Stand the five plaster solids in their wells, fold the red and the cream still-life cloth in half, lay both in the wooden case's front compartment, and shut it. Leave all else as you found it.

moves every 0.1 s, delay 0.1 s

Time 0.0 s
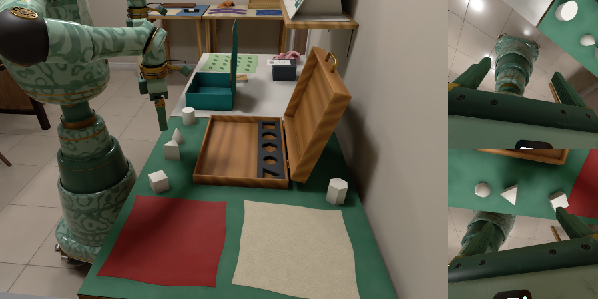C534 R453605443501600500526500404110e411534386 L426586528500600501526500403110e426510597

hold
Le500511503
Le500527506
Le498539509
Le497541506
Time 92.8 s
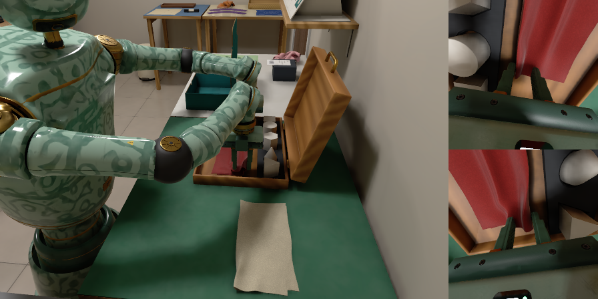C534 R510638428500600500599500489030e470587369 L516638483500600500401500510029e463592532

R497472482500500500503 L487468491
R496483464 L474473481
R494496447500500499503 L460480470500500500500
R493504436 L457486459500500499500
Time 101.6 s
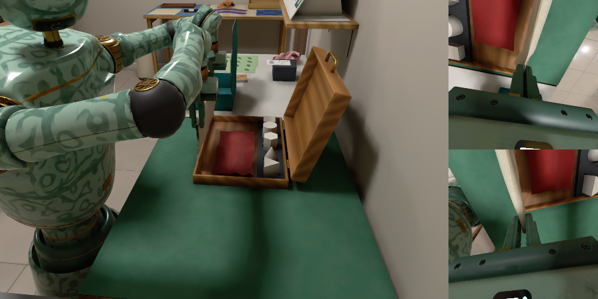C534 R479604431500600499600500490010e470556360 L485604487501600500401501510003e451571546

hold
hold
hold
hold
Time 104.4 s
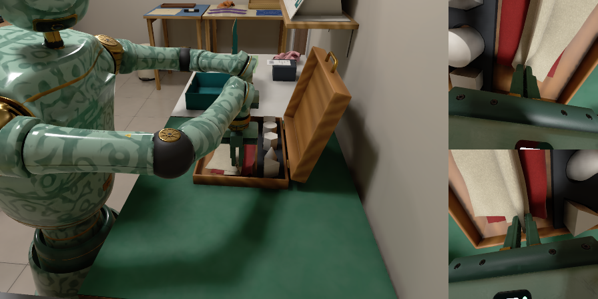C534 R505634429501600500600499490010e471582366 L511635484501600500400501510003e461592534

R473469502 L472469503
R472469503 L472468504
R473468503e500478496 L473467503
R474468502 L473467503
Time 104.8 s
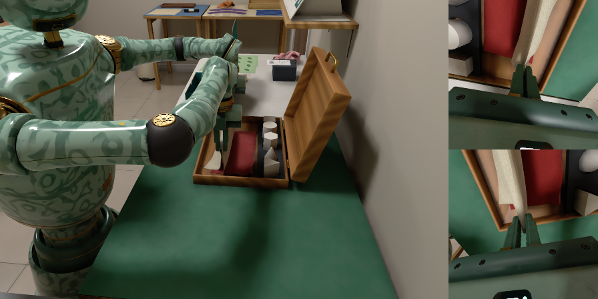C534 R494621430501600500600499490010e472572362 L500622486501600500400501510003e457583541

R475467502 L474466503
R476467502 L476466503
R479471502 L479471503
R483477501 L483477502
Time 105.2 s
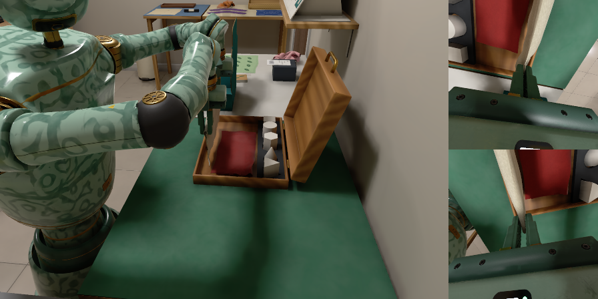C534 R484608431500600500600500491010e471562361 L489608487501600500400501510003e453574545

R490487501 L490487501
R497495500 L497495500
hold
L500499500
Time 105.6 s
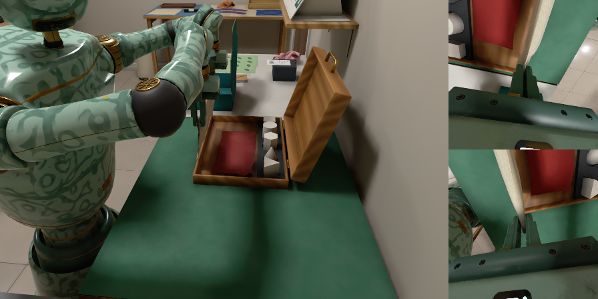C534 R481603431500600500600500491010e470556361 L486604487500600500400500510003e451570546

hold
R499499500
R499499500
L499499500
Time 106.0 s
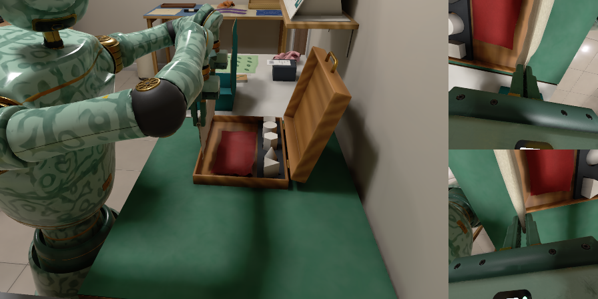C534 R481603431500600500600500491010e470556361 L486604487500600500400500510003e451570546

hold
hold
hold
hold
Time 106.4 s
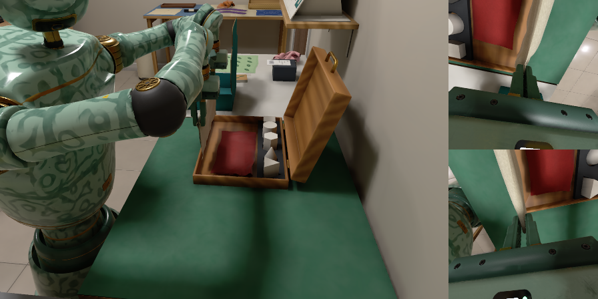C534 R480603431500600500600500491010e470556361 L486604487500600500400500510003e451570546

hold
hold
hold
hold
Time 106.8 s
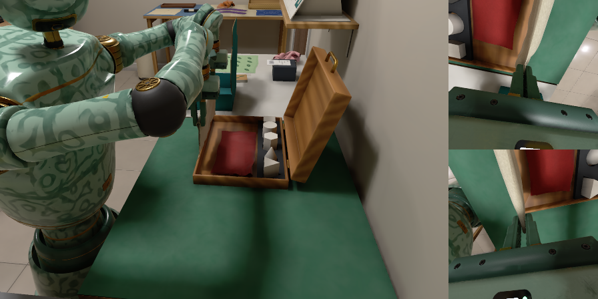C534 R480603431500600500600500491010e470556361 L486604487500600500400500510003e451570546

hold
hold
hold
hold
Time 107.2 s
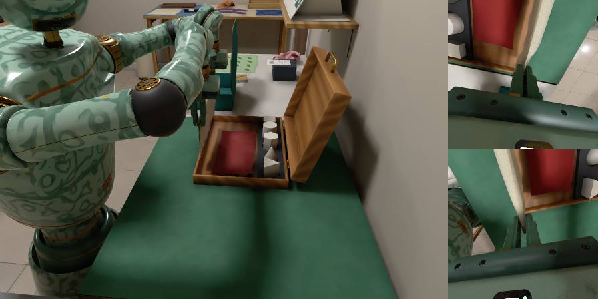C534 R480603431500600500600500491010e470556361 L486604487500600500400500510003e451570546

hold
hold
hold
hold
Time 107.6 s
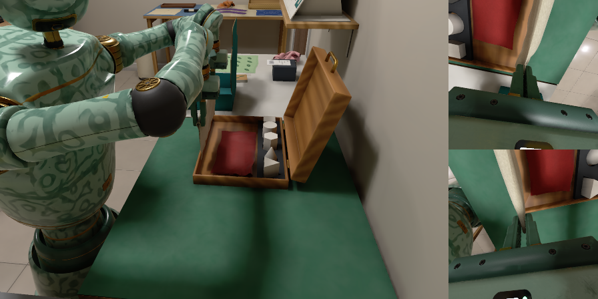C534 R481603431500600500600500491010e470556361 L486604487500600500400500510003e451570546

R494499487 L494499489
R488498474 L488498475
R483498460 L482497461
R480497452e491498452 L479498453
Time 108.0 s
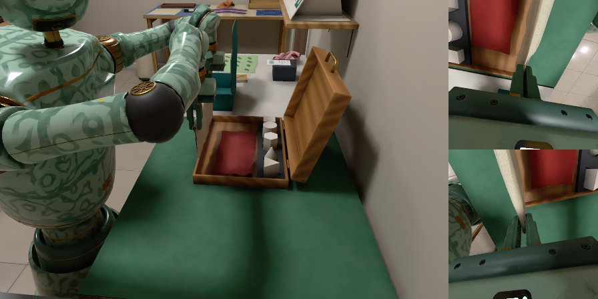C534 R477603424500600500600500491010e470555355 L483603480500600500400500510003e454569544

R478497449e488500450 L477498449e534493465
R477498448e483499449 L476498448
R478499447e479501449 L477498448
R479499447 L478498447
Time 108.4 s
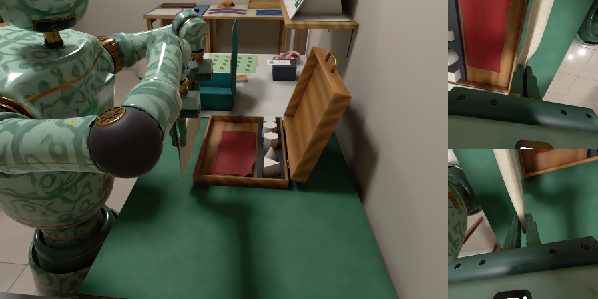C534 R469602403501600501600499491010e465555334 L474603459500600500400500510003e467566531

R481500448 L480500448
R483500450 L482501450
R484501451 L483502452e518497449
R486502452 L485502452e514499448
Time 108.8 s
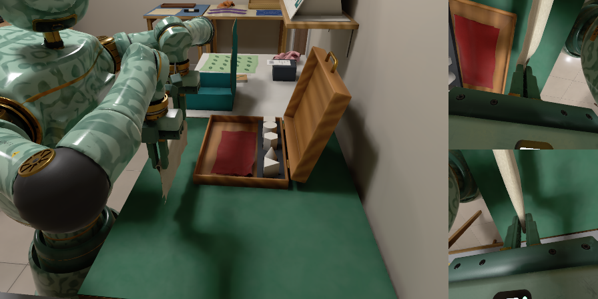C534 R461602381501600501600499491010e453556313 L467603437501600501400501510003e479561509

R487503451 L486503452e509497447
R487503451 L487503452e505497447
R487503452 L487503452e502501448
R489505454 L489505454
